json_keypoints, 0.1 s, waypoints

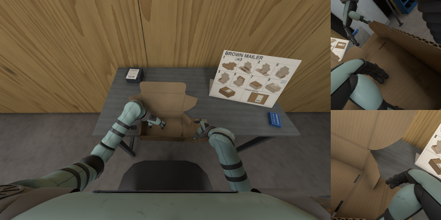R 344 -167 854, 8 33 -94, 97 -25 0, 81, tips 13 -11 103, 18 89 104, 4 89 105. L 377 53 814, 0 -1 -100, 4 100 -1, 60, tips 12 -2 104, 18 -75 105, 3 -74 105. Base. Head 0 53. Camera 93 -1 1425, 56 0 -83, 0 -100 0
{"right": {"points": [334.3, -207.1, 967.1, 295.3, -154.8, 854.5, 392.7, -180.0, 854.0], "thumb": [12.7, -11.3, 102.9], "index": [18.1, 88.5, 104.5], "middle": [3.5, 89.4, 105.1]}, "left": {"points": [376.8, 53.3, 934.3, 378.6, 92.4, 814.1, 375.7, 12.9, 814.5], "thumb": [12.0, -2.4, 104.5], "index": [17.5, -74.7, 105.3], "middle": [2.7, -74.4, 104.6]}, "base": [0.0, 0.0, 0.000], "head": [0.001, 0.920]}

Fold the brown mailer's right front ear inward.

{"right": {"points": [354.3, -191.9, 967.0, 315.4, -140.2, 854.1, 412.8, -165.2, 853.8], "thumb": [13.1, -10.8, 103.6], "index": [17.9, 88.8, 104.4], "middle": [3.2, 90.1, 105.5]}, "left": {"points": [377.3, 54.0, 925.0, 378.4, 86.6, 805.1, 376.0, 22.0, 804.9], "thumb": [13.0, -8.9, 104.5], "index": [17.6, -71.2, 105.3], "middle": [3.4, -73.6, 104.7]}, "base": [0.3, 0.1, 0.001], "head": [0.000, 0.923]}
